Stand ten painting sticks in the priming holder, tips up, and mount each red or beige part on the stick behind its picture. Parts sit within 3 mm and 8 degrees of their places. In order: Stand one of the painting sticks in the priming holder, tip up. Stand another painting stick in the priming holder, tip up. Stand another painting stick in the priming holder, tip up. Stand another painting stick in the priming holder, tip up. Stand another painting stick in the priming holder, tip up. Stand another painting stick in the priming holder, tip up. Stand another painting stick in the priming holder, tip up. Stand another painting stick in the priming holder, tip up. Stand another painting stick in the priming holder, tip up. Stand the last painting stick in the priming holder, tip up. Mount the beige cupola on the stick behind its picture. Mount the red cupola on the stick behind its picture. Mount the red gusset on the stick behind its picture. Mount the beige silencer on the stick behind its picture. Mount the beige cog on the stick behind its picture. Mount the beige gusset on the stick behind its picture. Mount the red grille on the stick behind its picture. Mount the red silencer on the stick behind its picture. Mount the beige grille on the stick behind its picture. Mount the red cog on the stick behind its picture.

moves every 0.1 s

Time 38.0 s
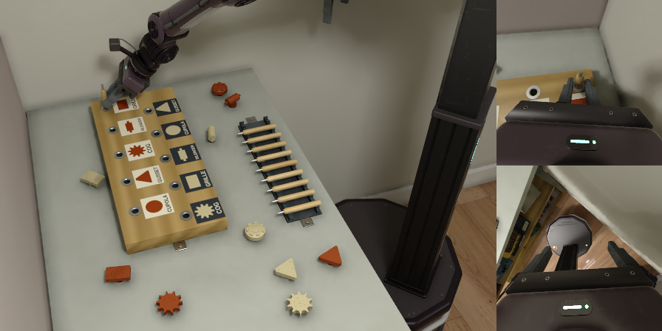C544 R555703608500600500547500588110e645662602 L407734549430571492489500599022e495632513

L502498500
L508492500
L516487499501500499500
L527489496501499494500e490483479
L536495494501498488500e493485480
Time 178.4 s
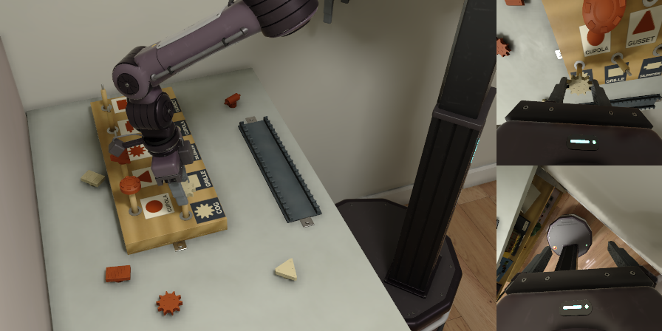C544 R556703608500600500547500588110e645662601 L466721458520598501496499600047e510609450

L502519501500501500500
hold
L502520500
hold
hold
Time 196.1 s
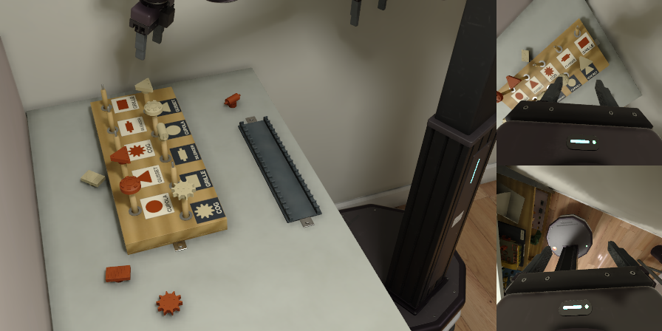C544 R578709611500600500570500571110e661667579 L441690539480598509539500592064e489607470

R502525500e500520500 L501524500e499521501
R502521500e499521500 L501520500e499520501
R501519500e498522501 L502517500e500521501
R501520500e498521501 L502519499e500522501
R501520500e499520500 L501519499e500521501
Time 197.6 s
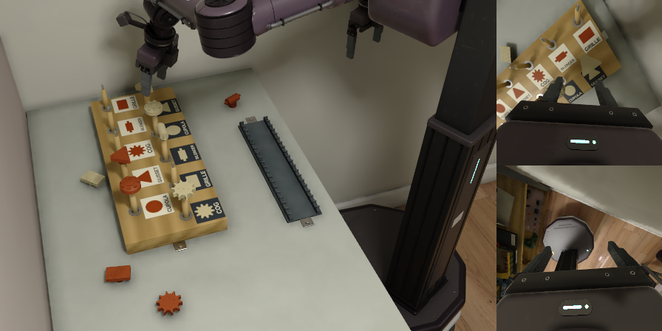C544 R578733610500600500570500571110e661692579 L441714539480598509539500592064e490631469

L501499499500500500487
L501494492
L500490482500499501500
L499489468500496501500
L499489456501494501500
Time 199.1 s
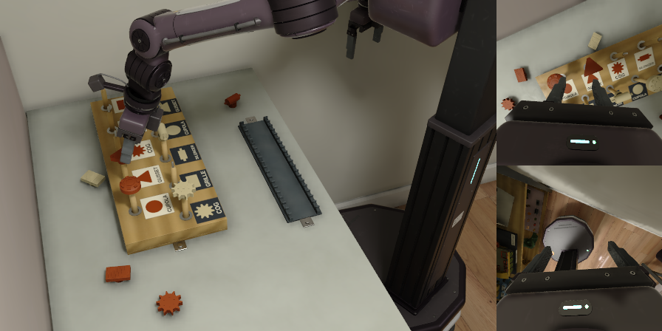C544 R578733610500600500570500571110e661692578 L437709472471596503512500599051e519607445

L498506447500493502500
L498509448499493502500
L498511449500493502500
L498514449500493502500
L498518450500493502500
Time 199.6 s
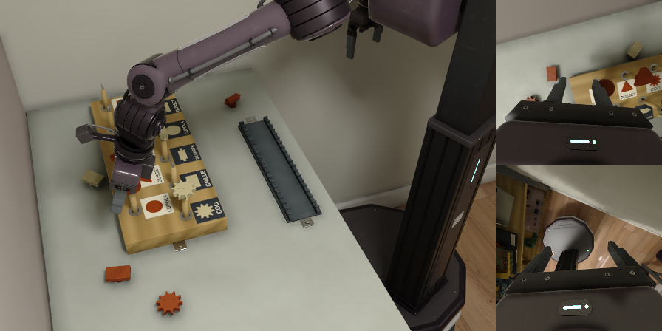C544 R578733610500600500570500571110e661692578 L436715443467595500498500600051e522607444

L499523454500493502500
L499529462499493503500
L499532470499494502500
L500528483
L501521494500498501500
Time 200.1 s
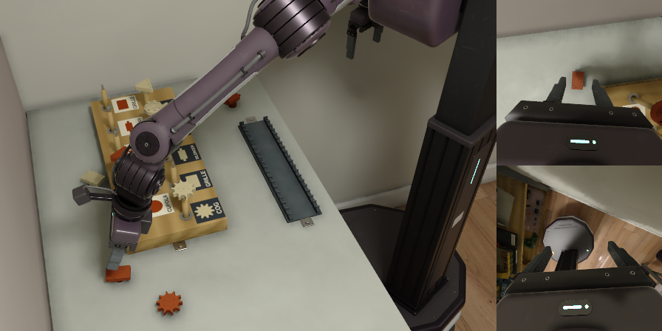C544 R578733610500600500570500571110e661692578 L434731424465594496488500599051e515616446

L501513499
L501507500
hold
hold
L502499500
hold
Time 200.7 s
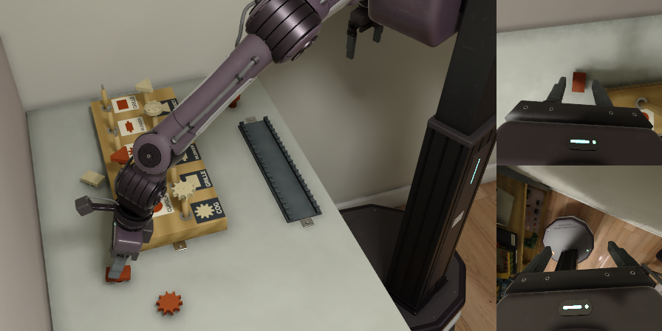C544 R578733610500600500570500571110e661692578 L434735424464593495487500599051e512618447

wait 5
L501499501
hold
hold
hold
L502504500
L502511500499501500500
L501518501
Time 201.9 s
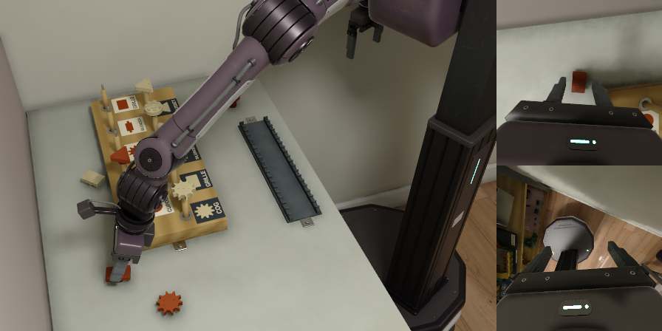C544 R578733610500600500570500571110e661692578 L435739424465593495487500599051e511619448

L501520501
L501515500
L501508500
hold
L502499500
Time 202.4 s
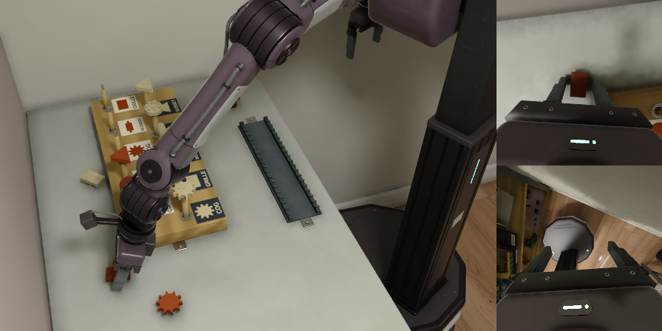C544 R578733610500600500570500571110e661692578 L434745424465593495487501599051e506623451

L502499500
L502499500500501500460
L501499500500501500460
L501498500500500500460
hold
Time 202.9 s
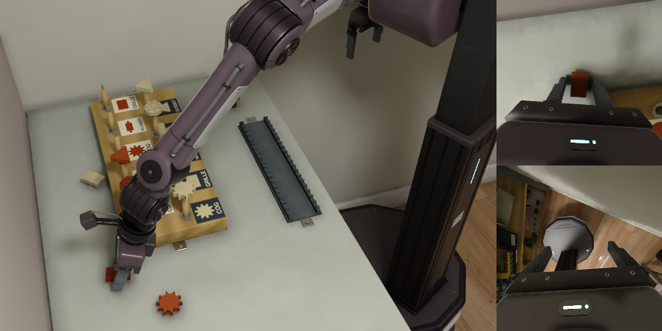C544 R578733610500600500570500571110e661692578 L434745424465593495488501599047e506623451

hold
L501499501500500500461
hold
hold
hold
L502499500
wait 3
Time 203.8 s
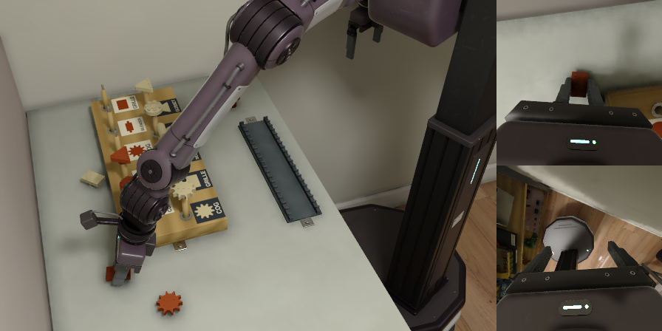C544 R578733610500600500570500571110e661692578 L435745424465593495488501599029e506623451

L501490500
L501479502500501500500
L500468507500505501500
L499460514500509501500
L496457525500512500500
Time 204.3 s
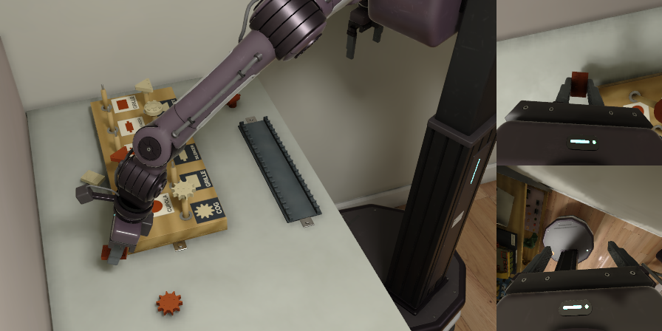C544 R578733610500600500570500571110e661692578 L434730429464593498497501600029e514616446

L493460535500514500500
L491467542500515500500
L491472545500516500500
L491476548501516500500
L491480548501515500500
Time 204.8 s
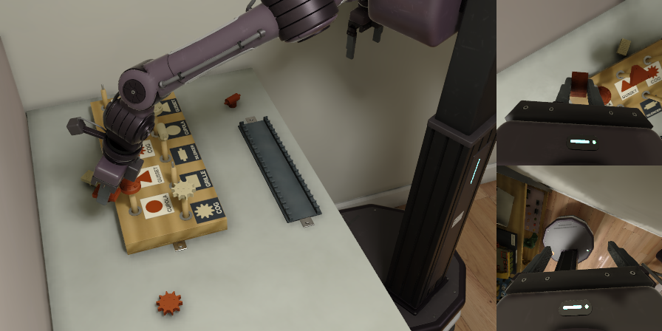C544 R578733610500600500570500571110e661692578 L428714453465593509527501596029e518609446

L490483550500515500500
L490485552500515500500
L490488552500515500500
L490490552500515500500
L490491552500515500500
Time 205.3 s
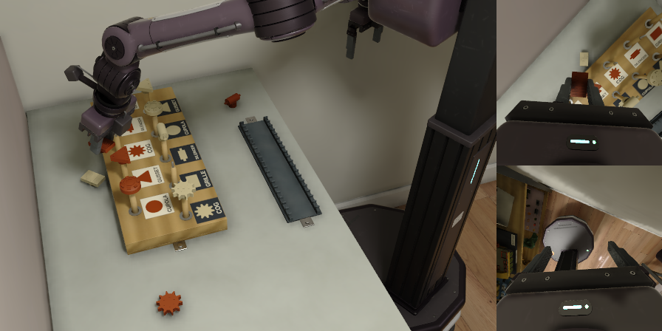C544 R578733611500600500570500571110e661692578 L422707481469593518553501585029e511611449

L491493553500515500500
L491495553500515500500
L490496553500515500500
L490497552500515500500
L490499552500515500500
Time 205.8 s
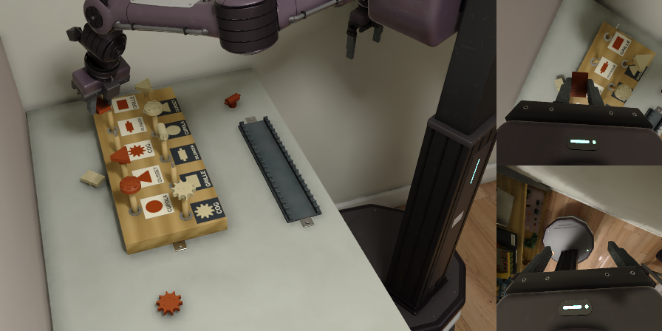C544 R578733611500600500570500571110e661692578 L416706510476593526575501566029e499622458

L491500552500515500500
L491502553500515501500
L491504552500515501500e475522540
L491507551500515500500e477516545
L492509546500513501500e480514544
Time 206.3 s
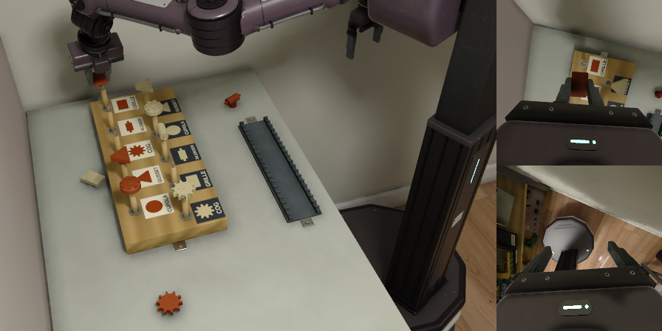C544 R578733611500600500570500571110e661692578 L410709539485593532591500542029e485635478

L494512539500511501500
L496513527500507501500
L498513515
L500510505
L502507500500500500500
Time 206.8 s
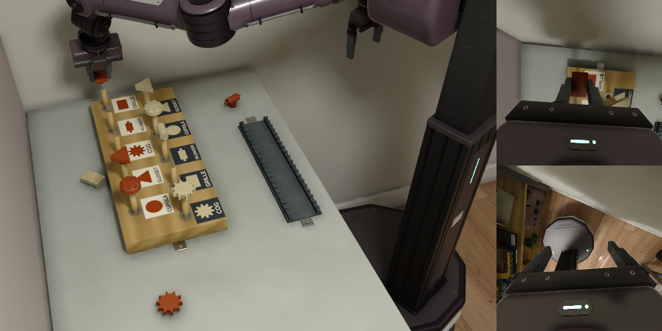C544 R578733610500600500570500571110e662692579 L408716550487593533594501534029e481640491

hold
hold
L501499501
hold
hold
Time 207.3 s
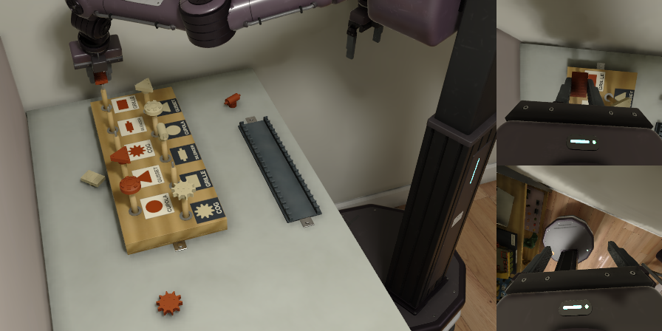C544 R578733610500600500570500571110e661692578 L407716550487593533594501534029e481640492

hold
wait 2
L502501500
L503504500
L503505500500500499500
L502504500
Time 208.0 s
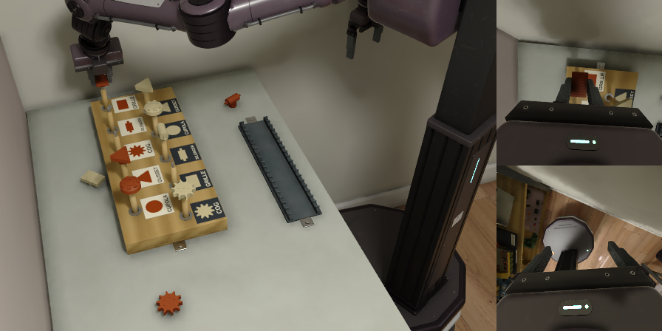C544 R578733610500600500570500571110e661692579 L408719550488594533594500534029e481641492

L501503500
hold
L502501499
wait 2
L502505500
L502509500
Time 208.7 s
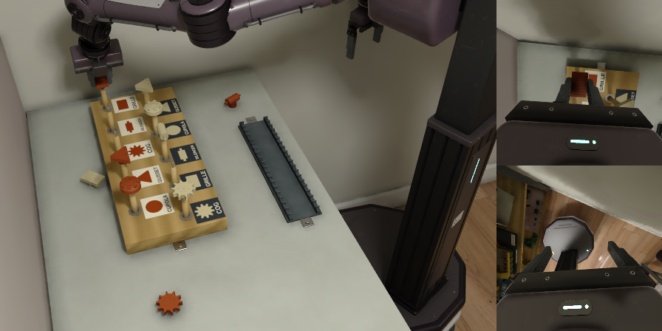C544 R578733610500600500570500571110e661692579 L408720550488593534594500534029e481641493

L502512499
L502513499
L503516499
L502518499
L502519498
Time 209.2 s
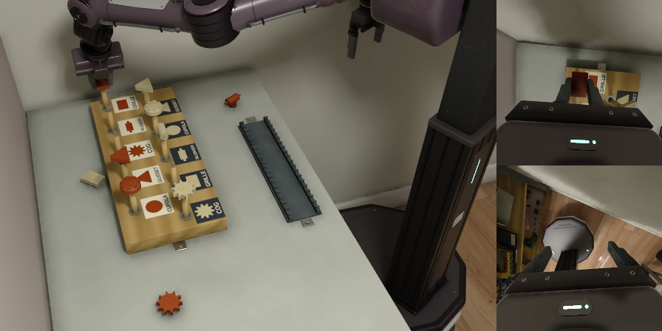C544 R579733610500600500570500571110e661692579 L407721550486593535594501534029e481642494

hold
hold
L503510498
L503502498498501499522
L501500499
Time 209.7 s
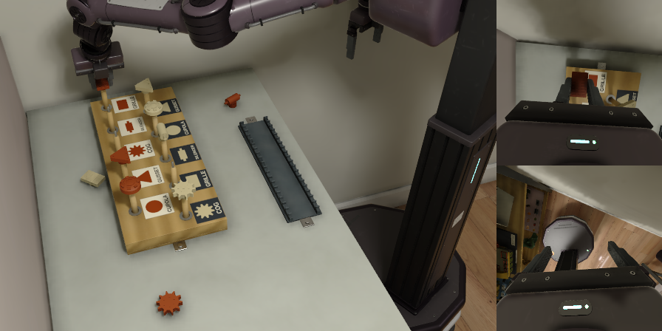C544 R578733611500600500570500571110e661693579 L407721550487593534594501533029e481642493

L502499499499500499500
hold
hold
hold
L502497500
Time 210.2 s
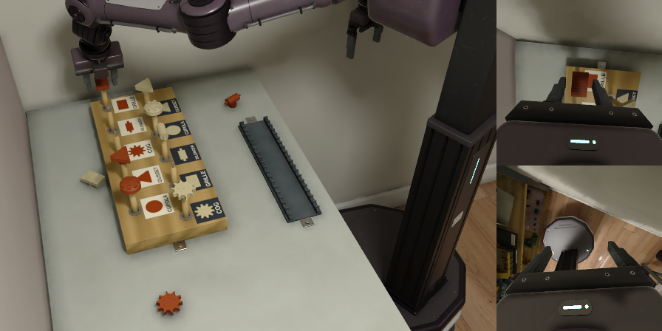C544 R578733610500600500570500571110e661692578 L408721550488593533594500533051e481642493

L502489499
L505480498500501500500
L517477500500506500500
L530479502500511500490
L541487505500515500500
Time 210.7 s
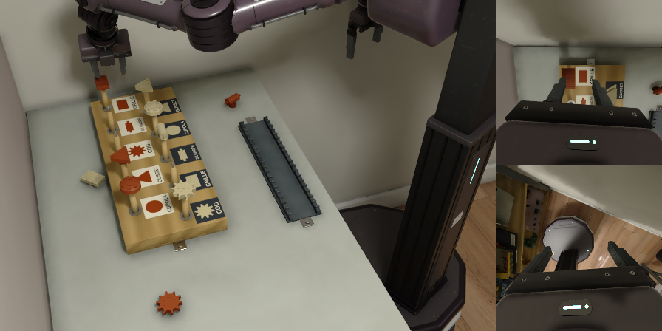C544 R578733610500600500570500571110e662692578 L416711550492594534597500522051e482639486

L548495508500518500500
L550501510501520500500
L549505509501520500500
L549508509500519499500
L549509509500519499500
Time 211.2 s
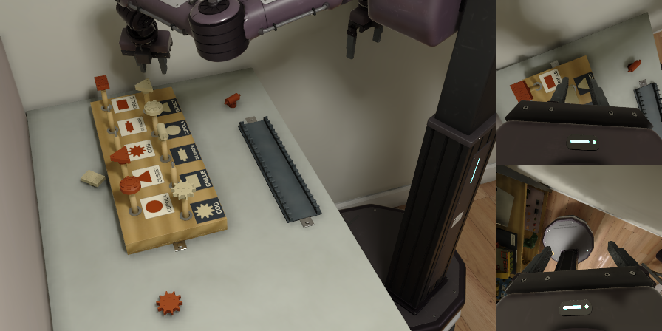C544 R578733610500600500570500571110e661692579 L443714555505593535599500486041e487637476

L548510509500519500500
L548511509500519500500
L548513509500519500500
L547514509500519500500e500502501
L547515509500519499500e498504505
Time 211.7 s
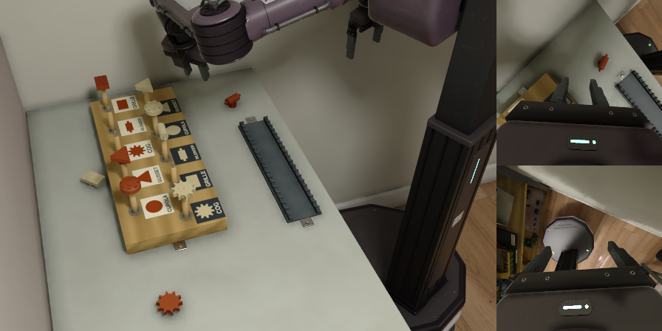C544 R578733610500600500570500571110e661692579 L468721560517594531587500451041e488637474

L545515509500519499500
L541516507500518500500
L536516506500515500500
L527515504500510500500
L518513503501506500500
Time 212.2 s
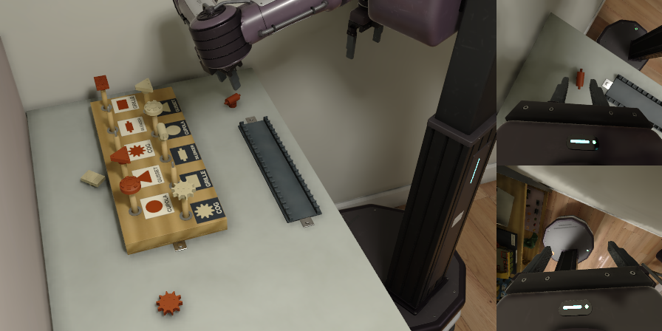C544 R578733611500600500570500571110e661692579 L487730564525593526571500430041e487642478

L509510501
L504507501
hold
L501500500
hold
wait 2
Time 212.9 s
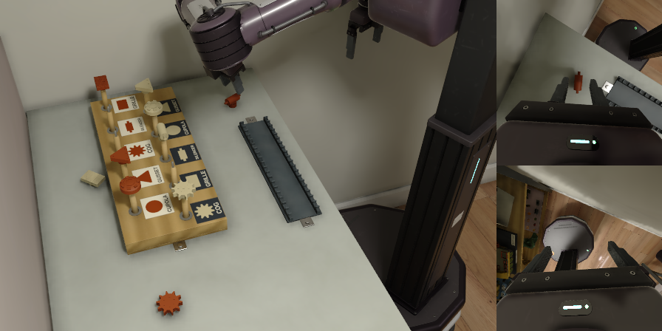C544 R578733611500600500570500571110e661692579 L488733564526593526570500429041e487644478

L500506499499500500500
L500513499499501500500
L500519500
L500522500
L501517500
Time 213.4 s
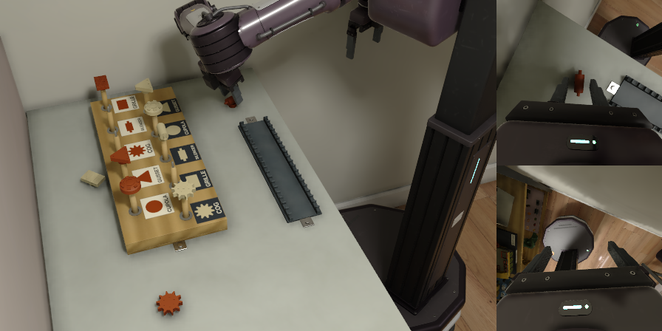C544 R578733611500600500570500571110e661692579 L488742564526593525570499428041e487647481

L501510499
L501504500
hold
hold
L501499500500500501460
hold
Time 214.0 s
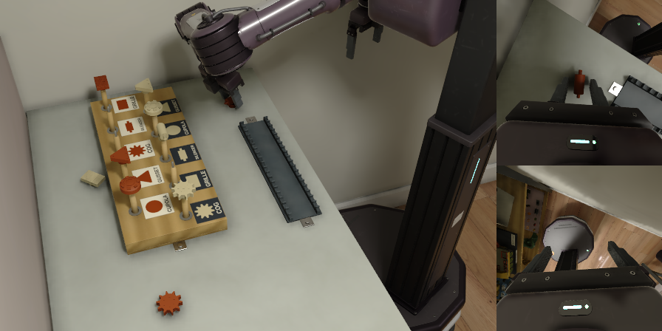C544 R578733610500600500570500571110e661692579 L488744564526593525570500428041e487648481

L501499499500500500500
hold
L501499500
hold
hold
hold
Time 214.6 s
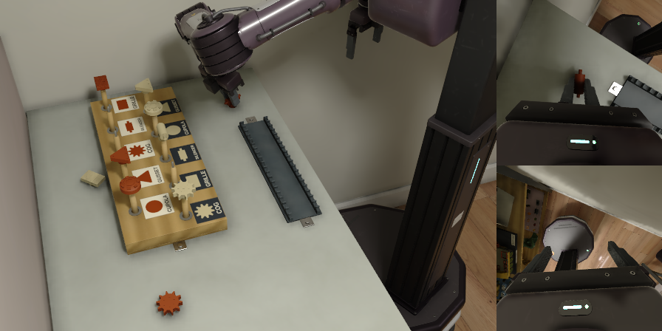C544 R578733611500600500570500571110e661692579 L488744564526593525570500428018e487648481

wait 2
L500489500
L498479499500498500500
L491471495500493500500
L484468491500488500500
L474467487500484500500
